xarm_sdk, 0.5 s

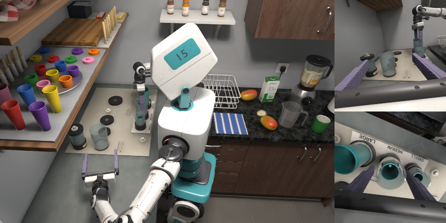R 413 -331 141, 0 0 -100, -45 89 1, 93. L 422 172 188, 47 -88 0, -88 -47 0, 128. Base. Camera -104 815 1105, 22 -74 -64, -96 -29 1
right.set_servo_cartesian([413.2, -331.4, 140.6, 179.7, -0.1, -153.3])
right.set_gripper_position(619)
left.set_servo_cartesian([422.4, 171.8, 187.8, -76.0, -89.8, -166.1])
left.set_gripper_position(850)
base.move(0.0, 0.0, 0.0)

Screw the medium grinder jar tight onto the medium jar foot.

right.set_gripper_position(506)
base.move(-0.1, 0.1, 0.0)
